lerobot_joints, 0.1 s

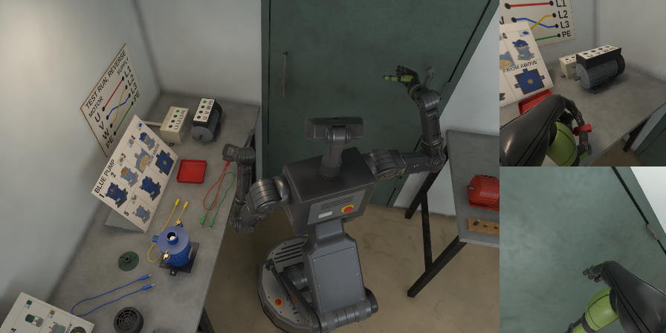R joints 11 63 55 131 67 -91 112, 379 -436 1223, 85 50 -17, 47 -86 -19, 96, tips 15 -12 123, 21 106 124, 4 106 125, -13 107 122, -28 104 102. L joints 12 13 -5 140 -3 -106 65, 435 231 895, 38 -33 -86, -66 -75 -1, 1, tips 18 -35 106, 19 -58 107, 6 -45 62, -10 -43 56, -22 -42 50. Torso joints 358. Base. Camera -636 445 2220, 59 -15 -80, -29 -96 -3
{"right_j1.pos": 11.2, "right_j2.pos": 62.8, "right_j3.pos": 54.9, "right_j4.pos": 130.7, "right_j5.pos": 67.1, "right_j6.pos": -90.7, "right_j7.pos": 112.2, "right_grip.pos": 100, "right_thumb_x.pos": 14.9, "right_thumb_y.pos": -12.0, "right_thumb_z.pos": 123.1, "right_index_x.pos": 21.1, "right_index_y.pos": 105.6, "right_index_z.pos": 124.2, "right_middle_x.pos": 3.9, "right_middle_y.pos": 106.3, "right_middle_z.pos": 125.3, "right_ring_x.pos": -12.6, "right_ring_y.pos": 106.7, "right_ring_z.pos": 121.6, "right_little_x.pos": -28.2, "right_little_y.pos": 104.4, "right_little_z.pos": 102.2, "left_j1.pos": 11.8, "left_j2.pos": 13.4, "left_j3.pos": -4.9, "left_j4.pos": 139.6, "left_j5.pos": -2.6, "left_j6.pos": -106.4, "left_j7.pos": 65.1, "left_grip.pos": 1, "left_thumb_x.pos": 17.9, "left_thumb_y.pos": -35.3, "left_thumb_z.pos": 106.0, "left_index_x.pos": 19.3, "left_index_y.pos": -58.1, "left_index_z.pos": 107.4, "left_middle_x.pos": 6.4, "left_middle_y.pos": -45.1, "left_middle_z.pos": 62.0, "left_ring_x.pos": -10.5, "left_ring_y.pos": -42.9, "left_ring_z.pos": 55.5, "left_little_x.pos": -22.0, "left_little_y.pos": -41.8, "left_little_z.pos": 50.5, "t1.pos": 357.8, "forward.pos": 0.0, "left.pos": 0.0, "turn_left.pos": 0.0}

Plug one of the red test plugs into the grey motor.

{"right_j1.pos": 10.7, "right_j2.pos": 61.7, "right_j3.pos": 55.2, "right_j4.pos": 131.4, "right_j5.pos": 66.6, "right_j6.pos": -90.7, "right_j7.pos": 111.8, "right_grip.pos": 100, "right_thumb_x.pos": 14.9, "right_thumb_y.pos": -12.0, "right_thumb_z.pos": 123.1, "right_index_x.pos": 21.1, "right_index_y.pos": 105.6, "right_index_z.pos": 124.3, "right_middle_x.pos": 3.9, "right_middle_y.pos": 106.3, "right_middle_z.pos": 125.3, "right_ring_x.pos": -12.6, "right_ring_y.pos": 106.7, "right_ring_z.pos": 121.6, "right_little_x.pos": -28.2, "right_little_y.pos": 104.3, "right_little_z.pos": 102.2, "left_j1.pos": 10.8, "left_j2.pos": 13.4, "left_j3.pos": -4.9, "left_j4.pos": 139.4, "left_j5.pos": -2.8, "left_j6.pos": -105.2, "left_j7.pos": 65.3, "left_grip.pos": 0, "left_thumb_x.pos": 18.8, "left_thumb_y.pos": -44.2, "left_thumb_z.pos": 101.7, "left_index_x.pos": 20.4, "left_index_y.pos": -49.4, "left_index_z.pos": 102.8, "left_middle_x.pos": 6.4, "left_middle_y.pos": -44.4, "left_middle_z.pos": 62.6, "left_ring_x.pos": -10.6, "left_ring_y.pos": -42.6, "left_ring_z.pos": 55.3, "left_little_x.pos": -21.5, "left_little_y.pos": -41.7, "left_little_z.pos": 50.2, "t1.pos": 381.5, "forward.pos": 0.0, "left.pos": 0.0, "turn_left.pos": 0.0}
